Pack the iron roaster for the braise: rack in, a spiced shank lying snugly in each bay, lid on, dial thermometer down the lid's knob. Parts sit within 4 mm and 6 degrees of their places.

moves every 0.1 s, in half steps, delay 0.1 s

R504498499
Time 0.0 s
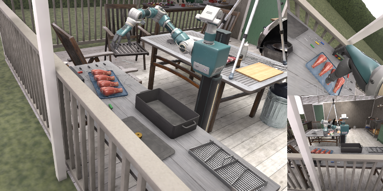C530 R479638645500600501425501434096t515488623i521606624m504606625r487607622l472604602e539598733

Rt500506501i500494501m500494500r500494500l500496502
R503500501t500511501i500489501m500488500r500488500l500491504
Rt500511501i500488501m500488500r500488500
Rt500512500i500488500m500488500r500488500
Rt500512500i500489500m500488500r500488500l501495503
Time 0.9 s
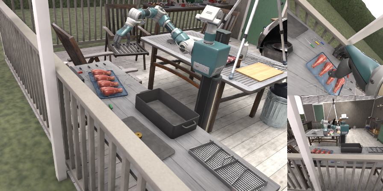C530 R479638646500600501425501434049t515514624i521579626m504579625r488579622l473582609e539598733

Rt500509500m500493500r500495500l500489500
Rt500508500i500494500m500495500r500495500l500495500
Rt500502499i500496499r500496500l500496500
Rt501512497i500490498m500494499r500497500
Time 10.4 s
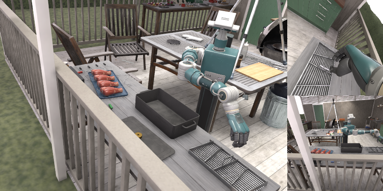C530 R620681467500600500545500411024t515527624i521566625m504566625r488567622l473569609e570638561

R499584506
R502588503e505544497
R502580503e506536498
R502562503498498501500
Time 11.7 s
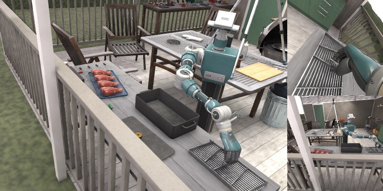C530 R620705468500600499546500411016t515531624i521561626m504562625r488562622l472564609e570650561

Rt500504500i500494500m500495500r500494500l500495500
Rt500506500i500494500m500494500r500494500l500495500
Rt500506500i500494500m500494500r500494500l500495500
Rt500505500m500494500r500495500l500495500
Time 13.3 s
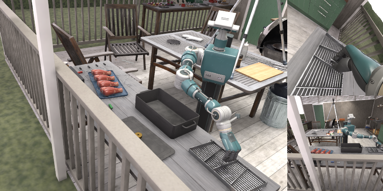C530 R620705467500600500546500411000t515542623i522551626m505548623r488550621l472549609e570650561

hold
hold
R502470503
R502442503
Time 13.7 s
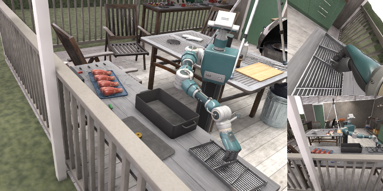C530 R620703467500600500546500411000t515542623i522551626m505548623r488550621l472549609e570649561

R499412503
R499394506
R492386513e491442501
R485392527i497479490e473444511
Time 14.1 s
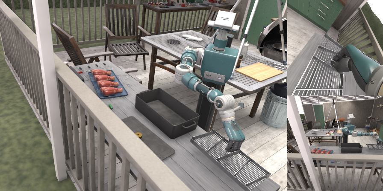C530 R620683468500600499546500411000t515542623i522551626m505548623r488551621l472549609e568639562

R469414550e444454524
R452438571e418466539
R442466585502498499500t504527485r500501500l502499499e405482549
R438484590i498479490l503499499e405492556
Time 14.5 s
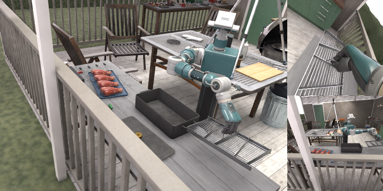C530 R611670482500600499546500411000t515545623i521551626m505548623r488548620l471549609e552631570

R439494592e408500564
R440498593501498502500e414502570
R440498593e420500575
R439498592e427504578
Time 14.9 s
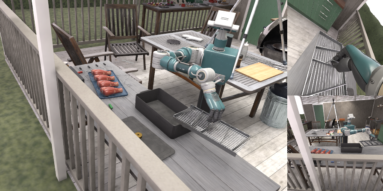C530 R597670501500600499547500412000t515545622i521551626m505548623r488550621l472548609e533630585

R439498592502498499500e434506581
R439498592
R439498592501498502500
R440498593501498502500
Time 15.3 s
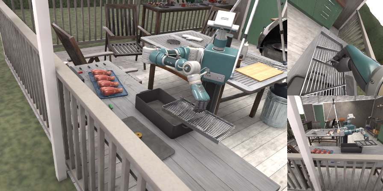C530 R584670521500600500548500412000t515545622i521551626m505548623r488550621l472548609e519632604

R440498593
R439498592502498499500e462510608
R439496592e469508612
R439496592501498502500e478510614
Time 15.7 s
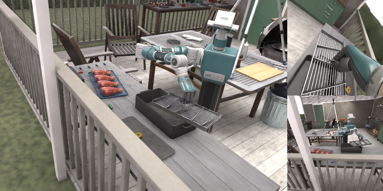C530 R571670540500600500549500413000t515545622i521551626m505548623r488550621l472548609e511634627

R439496592r500499500e486514615
R441498591501498502500e494514617
R442504590
R447512582500498500500r500498499
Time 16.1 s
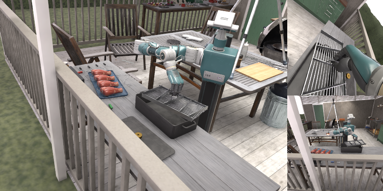C530 R558670560500600500550500413000t515545622i521551626m505548623r488551621l472548609e510637651

R461520557
R481522529
R495516511
R499508506501498502500
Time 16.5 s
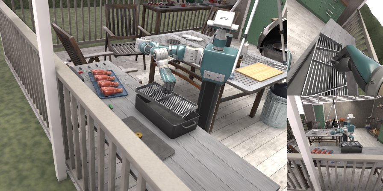C530 R553675568500600500550500414000t515545622i521551626m505548623r488550621l472548609e512640663

hold
hold
hold
hold
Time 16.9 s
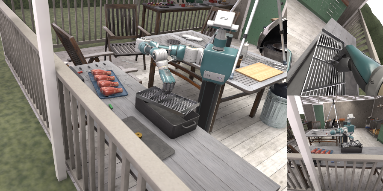C530 R552676568500600500551500414000t515545622i521551626m505548623r488550621l472548609e512640663

hold
R504498499
R504500499
hold
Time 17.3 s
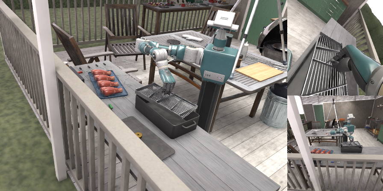C530 R552676568500600500551500414000t515545622i521551626m505548623r488550621l472548609e512640663

hold
hold
R505496504500510500500
R508498504500518500500
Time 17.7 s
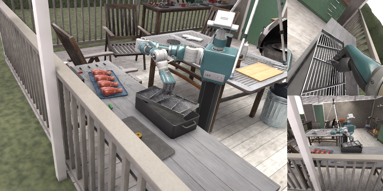C530 R552676568500600500549500413000t515545622i521551626m505548623r488550621l472548609e512640664

R508498504500524500500
R508500504500526500500
R505500504498522501500
R505498504498516501500
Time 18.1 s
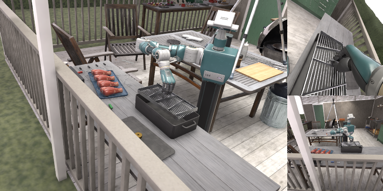C530 R553677569500600500533500406000t515545622i521551626m505548623r488550621l472548609e513640665

R504496502500510500500
R504496502500506500500
Rr500499500
hold
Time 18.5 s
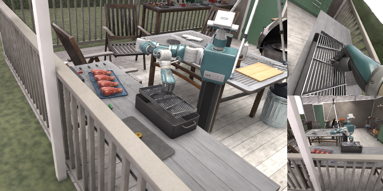C530 R554677569500600500528500404000t515545622i521551626m505548623r488550621l472548609e513640666

hold
R504514499500498500500r500498499
R506536498
R507554500501498502500
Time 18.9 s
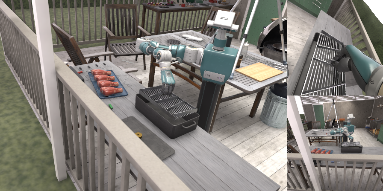C530 R554681569500600500529500404000t515545622i521551626m505548623r488550621l472548609e513641666

R506564501
R504572502
R501576502
R503568501
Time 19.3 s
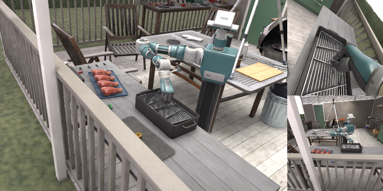C530 R554696569500600501530501404000t515545622i521551626m505548623r488550621l472548609e513643666

R503554501
R504538502
R504524502
R503512501
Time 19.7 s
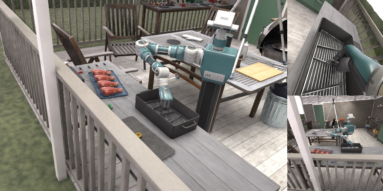C530 R554706569500600500530500404000t515545622i521551626m505548623r488550621l472548609e513645665

R503504501
Rr500499500
hold
Ri497478489
hold
